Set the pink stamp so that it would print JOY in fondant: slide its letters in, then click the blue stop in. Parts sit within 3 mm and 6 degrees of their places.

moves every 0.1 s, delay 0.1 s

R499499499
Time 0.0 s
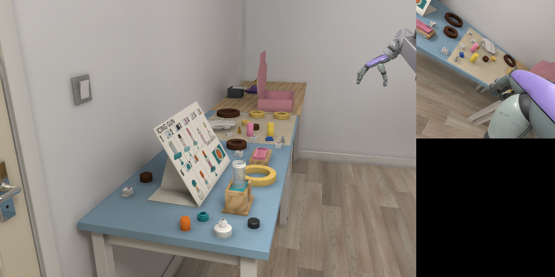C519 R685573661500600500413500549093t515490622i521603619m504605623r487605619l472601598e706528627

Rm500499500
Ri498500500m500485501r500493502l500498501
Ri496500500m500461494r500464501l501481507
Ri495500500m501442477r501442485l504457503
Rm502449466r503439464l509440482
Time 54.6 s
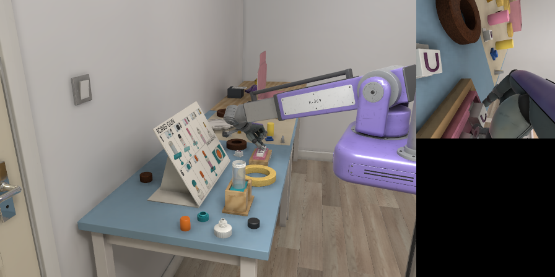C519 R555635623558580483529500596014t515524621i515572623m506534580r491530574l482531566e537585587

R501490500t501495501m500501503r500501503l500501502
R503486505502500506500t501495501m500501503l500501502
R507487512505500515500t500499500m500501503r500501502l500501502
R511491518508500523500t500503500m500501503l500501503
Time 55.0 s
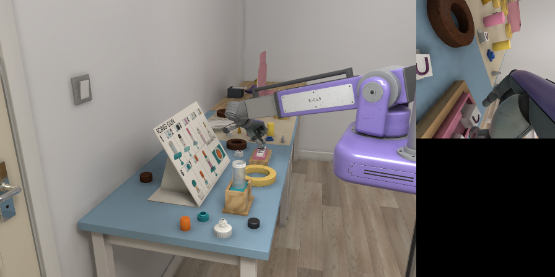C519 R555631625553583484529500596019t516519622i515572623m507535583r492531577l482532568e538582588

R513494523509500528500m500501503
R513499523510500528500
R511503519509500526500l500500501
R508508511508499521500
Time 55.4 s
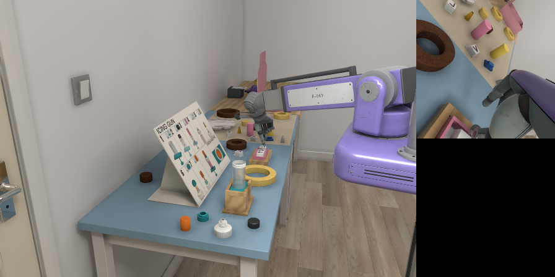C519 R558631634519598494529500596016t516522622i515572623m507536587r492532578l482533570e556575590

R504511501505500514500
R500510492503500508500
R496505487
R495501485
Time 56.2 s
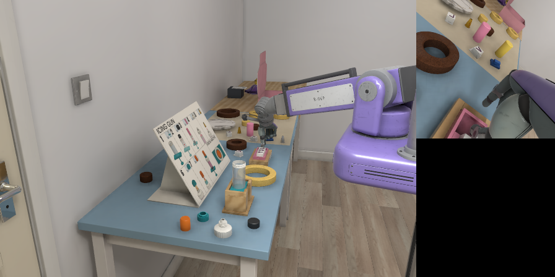C519 R557635629501600500529500596014t516524622i515572623m507536587r492532578l482532570e566577582

R501495501t499498500
R501495503t499497500
hold
hold
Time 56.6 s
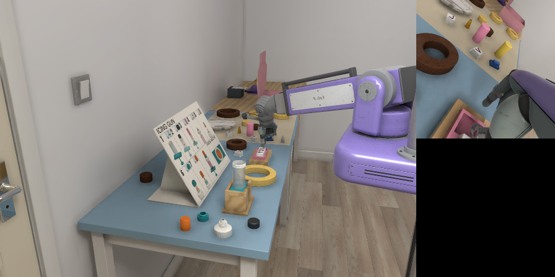C519 R557634629501600500529500596015t515524622i515572623m507536587r492532578l482532570e566576582

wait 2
R501494500t500499500i500502500
R501488502500502500500
R504481510500507501500t500499500
R507477520500514500500t500499500
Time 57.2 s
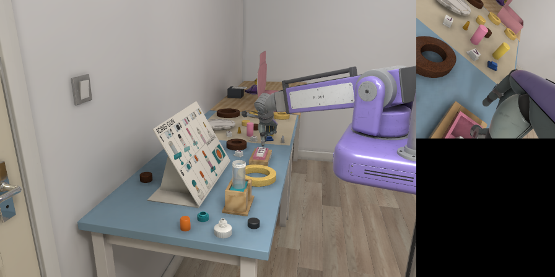C519 R557630630500600500531500595017t515522622i515573623m507536587r492532578l482532570e566574582

R511481533500523500500
R514486544500530500500
R517493551500534500500
R517497553500536499500
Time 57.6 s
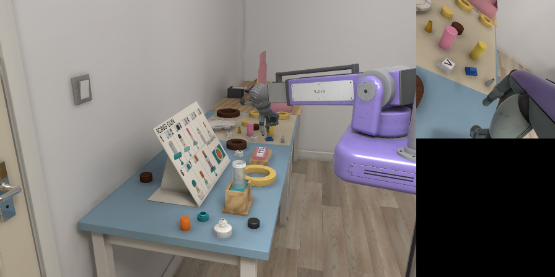C519 R562623645499600499562501579018t515522622i515573623m507536587r492532578l482532570e561569597

R518501555500537499500
R517504554501537499500
R516509549501535499500
R514512542500531499500
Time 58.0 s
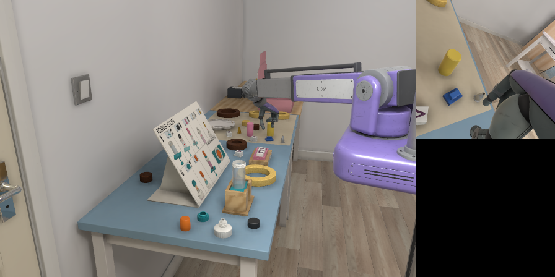C519 R567624665500600500590501543018t515522622i515573623m507536587r492532578l482532571e555570628

R510512530500522500500
R507509518500514500500
R503504507500506500500
R501500502500502500500
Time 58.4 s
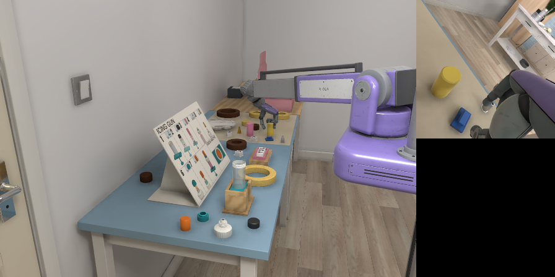C519 R571629679500600499600500508018t515522622i515573623m507536587r492532578l482532571e554574650

R501499499
hold
hold
hold
R500503500
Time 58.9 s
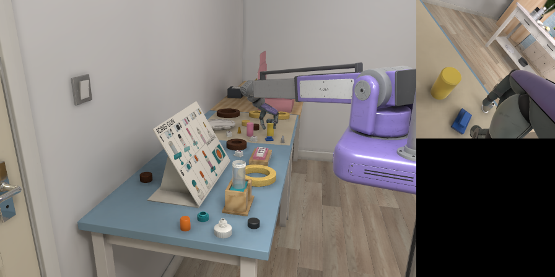C519 R572629679500600499600500507018t515522622i515573623m507536587r492532578l482532571e554575651

R500508501
R501516503501499500500
R501521503
R501522502
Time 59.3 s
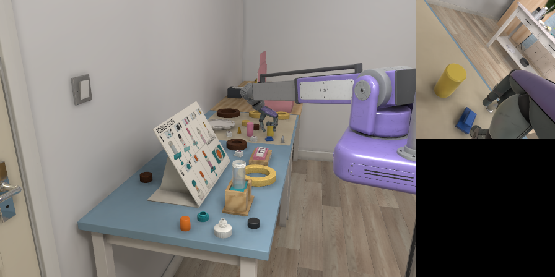C519 R572634680500600500600500508018t515522622i515573623m507536587r492532578l482532571e554578652

R501519501t500502500
R501512500t500505500i500497500
R501507500
Rt500504500i500496500
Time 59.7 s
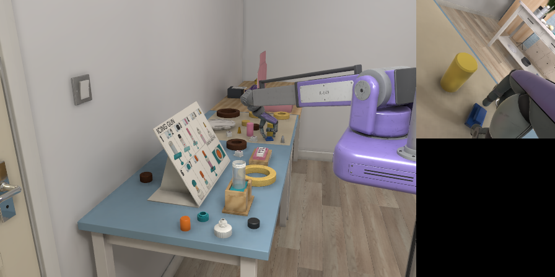C519 R572641681500600500600500508015t515525622i515572623m507536587r492532578l482532571e554585652

Rt500504500i500496500
R500499499t500504500i500496500
Rt500504500i500496500
Rt500501500
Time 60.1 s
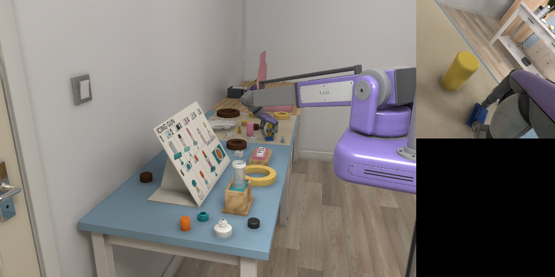C519 R572642681500600500600500508008t515529622i515568623m507536587r492532578l482532571e554586653

Rt500504498i500494499m500500499r500499499l501500500
Rt501510497i502488498m500499496r500499496l501499497
Rt501515495i502484497m500498496l501499496
R501498499m500498496r500499496l502499496
R501494499t501516495i502485497m500498496r500499496l502499496
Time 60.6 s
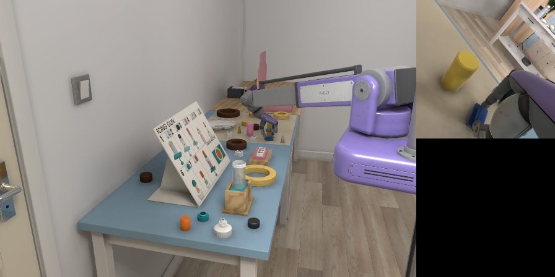C519 R572642681500600500600500508006t515529622i515566623m507535584r492531576l482532568e554586652

R500488499500498500500t502516495m500498496r500499496l502500496
R499480496500493500500m500499496r500499496l501499496
R498475493500487500500m500499496r500499496l501499496
R497473489500479500500m500499496r500499496l500499496
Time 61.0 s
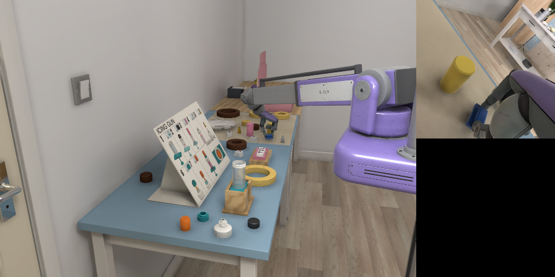C519 R572638681500600500599500513005t515529622i515564623m507533579r492530572l484531563e555582651

R496474485500472500500m500499496r500499496
R495477481501467500500m500499496r500499496
R494480480501465500500m500500496r500499496l500501499
R493485479500465500500
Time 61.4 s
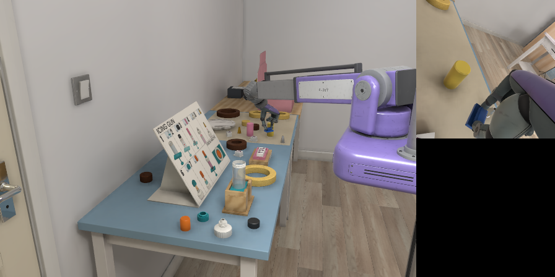C519 R570627675500600500588500548004t515529622i515564623m507532574r492528568l484530559e558573636

R493490477500465500500
R493495475500465501500m500501497r500501498l500501499
R492498473500464501500
R492499473501464501500
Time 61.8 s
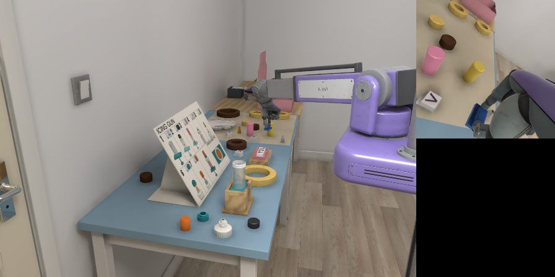C519 R567623666500600500553500585005t515529622i516564623m507532571r492528566l483531557e566569618

R491499472501464501500r499500498
R491499473500464500500
R492500473500464500500
R492500473500463501500
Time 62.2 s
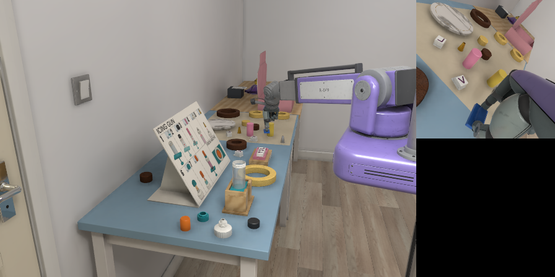C519 R564623654500600501503499600005t515529622i516564623m507533570r492528564l483531556e576568604

R492500473499464501500
R492500473499464501500
R491500473499464501500
R491501473499464501500
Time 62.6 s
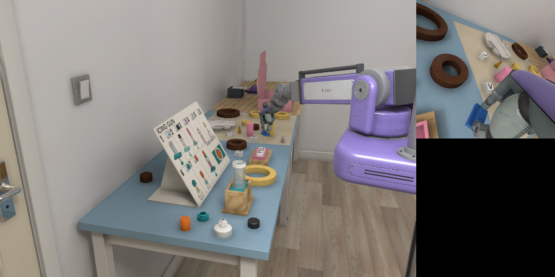C519 R561623643500600501453499588005t515529622i516564623m507533570r492528564l483531556e586568597

R491502474499465501500
R491504475499466501500
R492506477499468501500
R494510481498474501500
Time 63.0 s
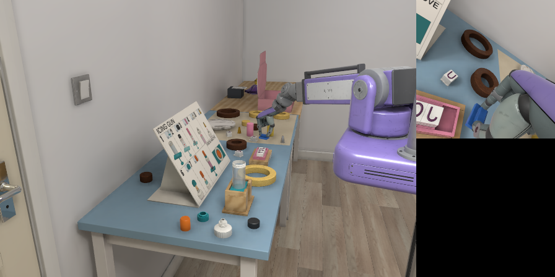C519 R557624632500600501416499554005t515529622i516564623m507533570r492528564l483531556e590568596

R495513486498481501500
R497513493499490500500
R499510497
R500505499
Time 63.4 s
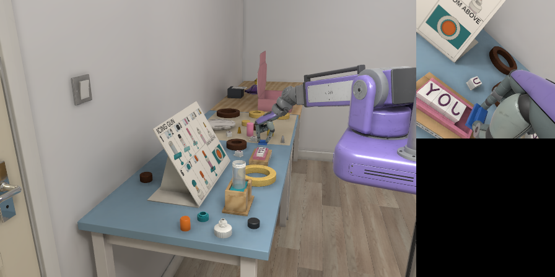C519 R555628626499600500404499529005t515529622i516564623m507533570r492528564l483531556e591572598

hold
hold
R500500500499500500500
hold
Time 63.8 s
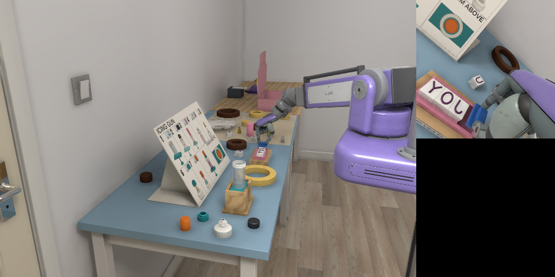C519 R555630626500600500404500528005t515529622i516564623m507533570r492528564l483531556e591574599

hold
R500499499
R499501498499501497500
R498503498499501494500
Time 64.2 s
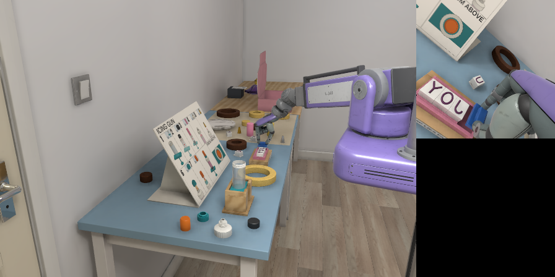C519 R555630626500600499404500528005t515529622i516564623m507533570r492528564l483531556e591574599

R497504498498501492500
R497504497498501493500
R497504497499500495500
R499504498
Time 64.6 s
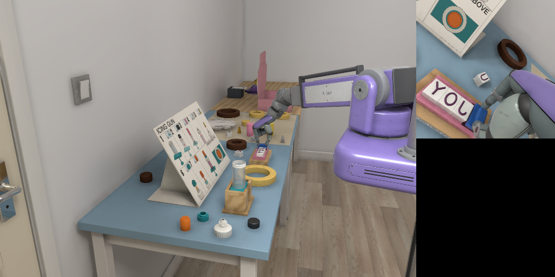C519 R554632625510599497405510530005t515529622i516564623m507533570r492528564l483531556e586573599

R500504499500500499500
R499503499
R498501500
R498501500500500502500
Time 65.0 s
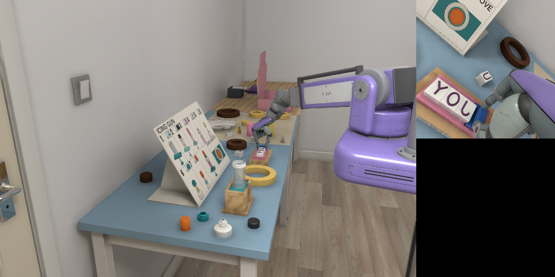C519 R554634624511599497405512530005t515529622i516564623m507533570r492528564l483531556e584574599

R500501500501500505500
R503502499502500507500
R504502499503500508500
R503502499503500506500
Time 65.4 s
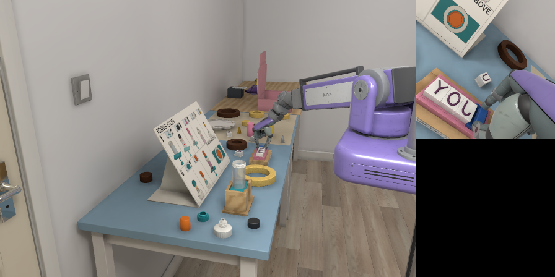C519 R554634624504600498405505530005t515528622i516564622m507533570r492528564l483531556e587576598

R502501499501500503500t503518494i502488497
R501501500
hold
hold
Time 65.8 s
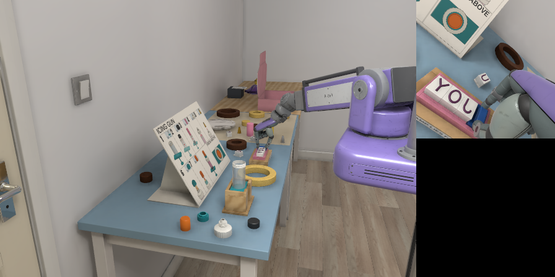C519 R554635624500600500405500530005t515530622i516565623m507533570r492528564l483531556e590577597

hold
Rt501509497i501492498
Rt500501500i500499500m500500499r500500499
Rt500499500i500501500m499500500r500500499
Rm500500501r499500500
Rt500499500i500501500m500500501r499500500
Rm501500500r500500499
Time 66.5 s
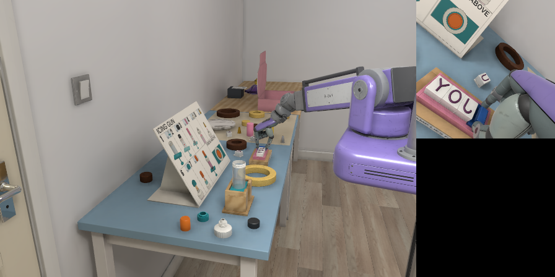C519 R554635624500600500405500530008t515527622i516567623m507533571r491528565l483531556e590578597

Rt500495500i500504500m500500501r500500501l500500501
Rt501493500i500506500m500501508r500500503l500499505
Rt500494500m500501506r500502509l500500509
Rt500498500m499502511l500501510
Rm499502506r500501504l500501505
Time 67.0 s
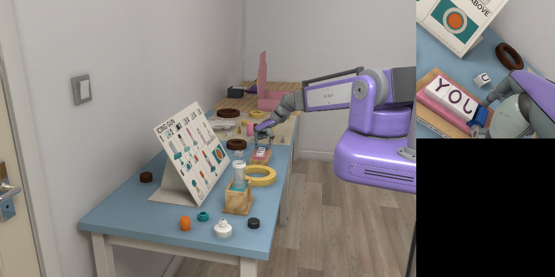C519 R554635624500600500405500530016t515522622i516572623m507533576r492529569l482531560e590578597

Rm500503505r500501503l500501502
R501497499m500501503r500501503l500501502
R500492499m500501503
R497489502r500501503l500500505
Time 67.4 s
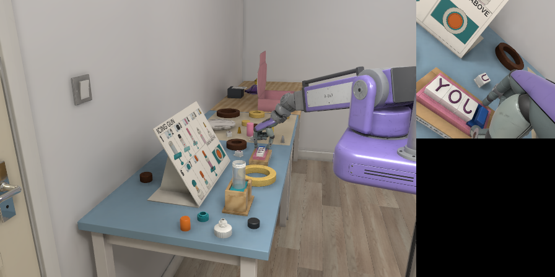C519 R554635624500600500405500530018t515521622i516574623m507536583r492531575l482532566e590577597

R490490506m500501502l500500504
R486493508m500500502l500500502
R486498507l500500501
R491501505m500500501
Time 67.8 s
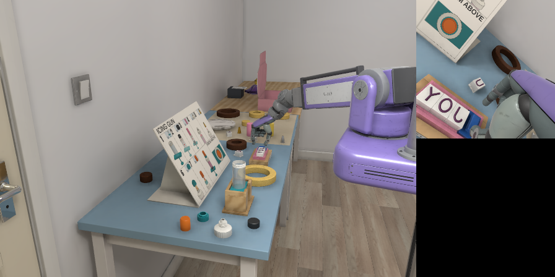C519 R551631626500600500405500530019t515522622i516574623m506536586r492532578l482532570e587574599

R496501502
R499500500501500501500
hold
hold
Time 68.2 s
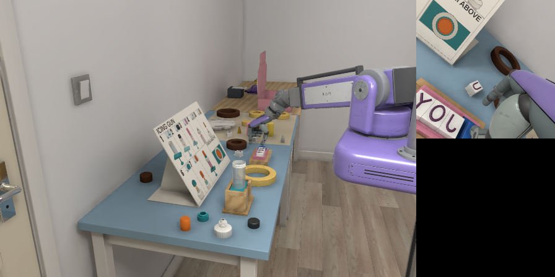C519 R548631628500600500404500530018t515522622i516574623m506536587r492532578l482532570e585575600

R501500500
R502502500
R501504499
R501505499
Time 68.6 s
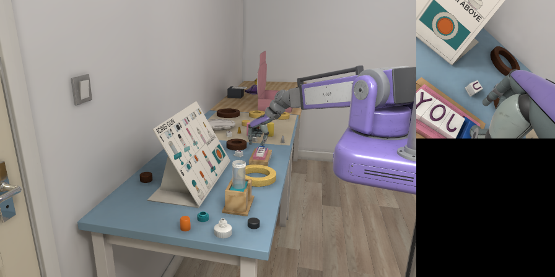C519 R549632628499600500405499530018t515522622i516574623m506536587r492532578l482532570e585575600

R500507500
R500509500
R499511500
R499513500
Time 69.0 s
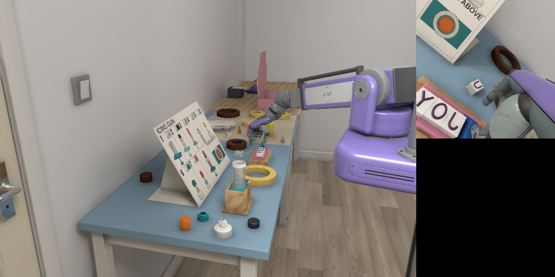C519 R549632627500600500405500530017t515523621i516574623m506536587r492532578l482532570e585576600

R499514501t501498502
R499516501
R499501501500500500500
R499501501500500501500t501496504
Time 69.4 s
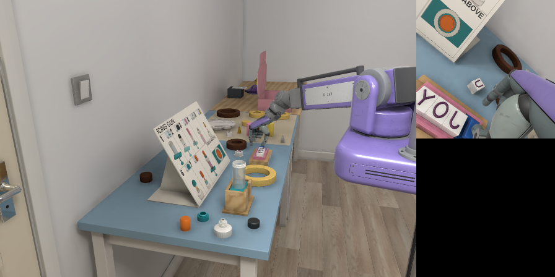C519 R549633627501600500405501530017t514523620i516574623m506536587r492532578l482532570e584576600

R499502501t502496503
Rt501498501
hold
hold
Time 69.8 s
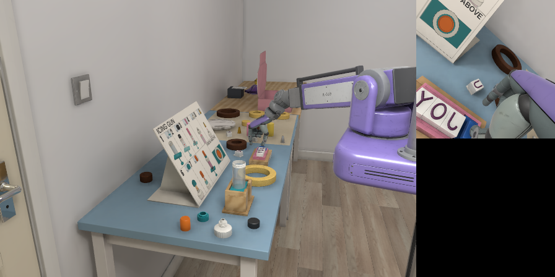C519 R549632628501600500405501530018t515522622i516574623m506536587r492532578l482532570e584575600

R500499499501499502500
R501493499t500496501i499502500
R506483498t500492500i499506500
R513473497t500494499
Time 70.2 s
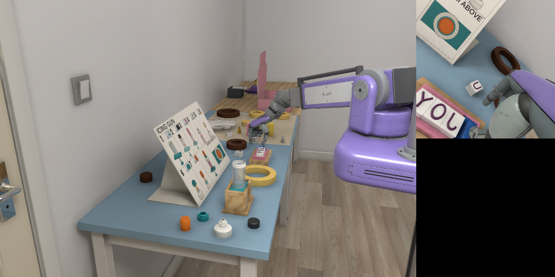C519 R549630627500600500404500529021t515519623i515575623m506536587r492532578l482532570e585575600

R521467496t500497499
R526468496i500502500
R523474497
R515483497
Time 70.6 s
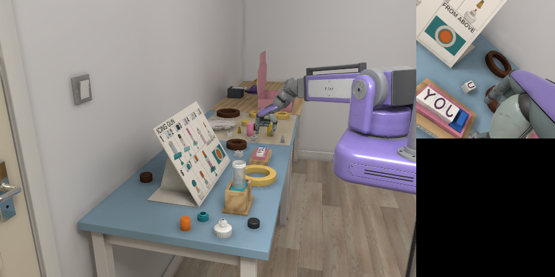C519 R558618626499600501404499529028t515515622i515579623m506536587r492532578l482532570e592565598

R508491498
hold
hold
hold
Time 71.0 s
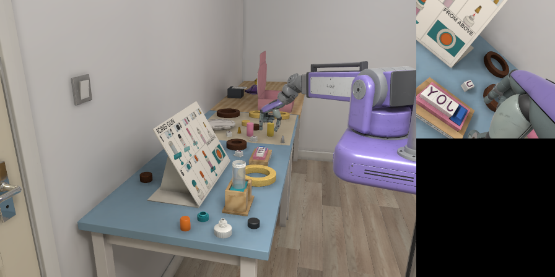C519 R561614626499600500404499529028t515515622i515580623m506536587r492532578l482532570e595561597

hold
R500500500
hold
hold
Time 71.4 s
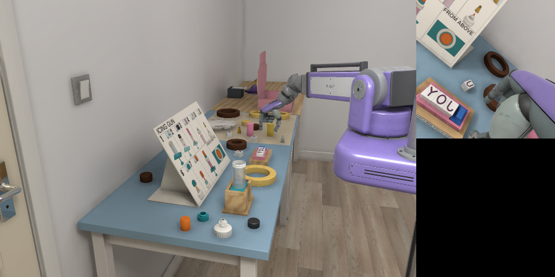C519 R561615626500600500404499529028t515515622i515580623m506536587r492532578l482532570e595561597

hold
hold
hold
hold
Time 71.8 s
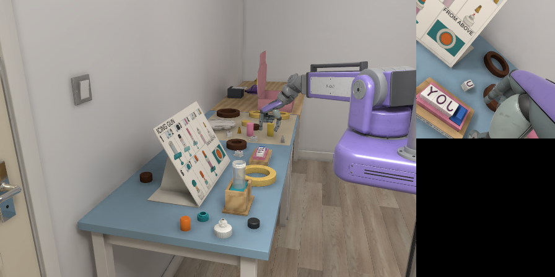C519 R561615626500600500404499529028t515515622i515580623m506536587r492532578l482532570e595561597

done
